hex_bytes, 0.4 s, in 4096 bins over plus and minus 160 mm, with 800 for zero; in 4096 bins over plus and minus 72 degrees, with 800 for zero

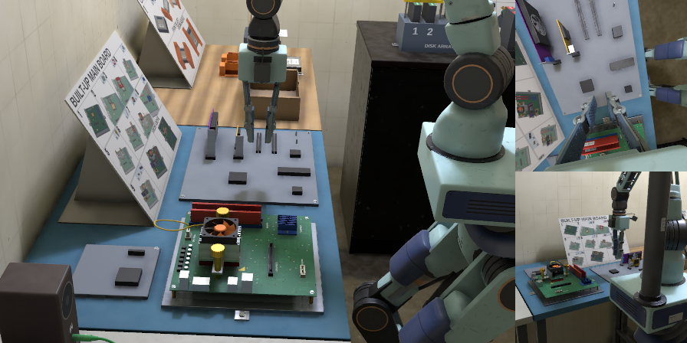R 23 600 1275, 0 100 -1, 100 0 -2, 24. Base. Camera 727, 2 48 88, 100 -3 0

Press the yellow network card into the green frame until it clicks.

C9B6B181880480280CD43800800800
